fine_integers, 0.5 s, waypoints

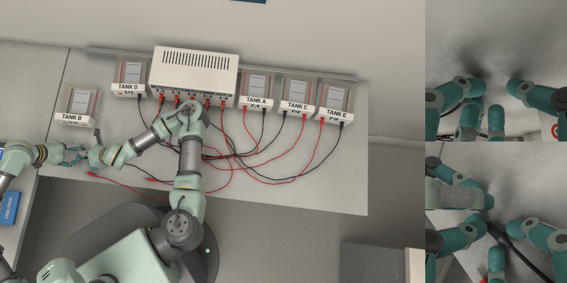R 481 -34 22, 49 49 -72, -51 -50 -70, 24, tips 0 -19 147, 17 10 147, -17 10 146. L 522 -8 24, -5 -50 -87, 90 35 -25, 25, tips 0 21 147, 17 -10 146, -18 -10 147. Base. Camera 10 -292 1242, 21 -14 -97, -55 -84 0
48133,-3356,2185,-22193,9238,-3658,2365,0,-1916,14679,1747,1007,14695,-1736,1022,14647,52185,-848,2389,15277,23791,-6710,2474,0,2058,14679,1734,-1016,14641,-1778,-1009,14685,0,0,0

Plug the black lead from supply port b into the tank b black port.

48348,-3192,1562,-22154,9330,-3724,0,0,-903,14683,1114,628,14673,-1173,677,14645,52158,-907,2089,15453,23672,-6733,2552,0,2094,14646,1810,-1004,14660,-1743,-991,14644,3,14,2
